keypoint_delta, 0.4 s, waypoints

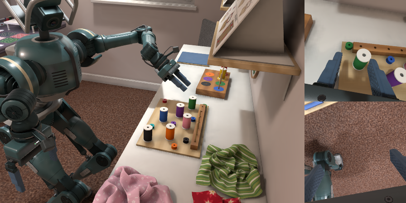R -296 511 491, 0 100 0, -37 0 -93, 110. L 153 472 948, 75 58 -33, -41 0 -91, 43. Base. Camera 571, 1 50 86, 100 -3 0

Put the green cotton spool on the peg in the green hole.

R500500500 L495511482499499498500499498 B500500500
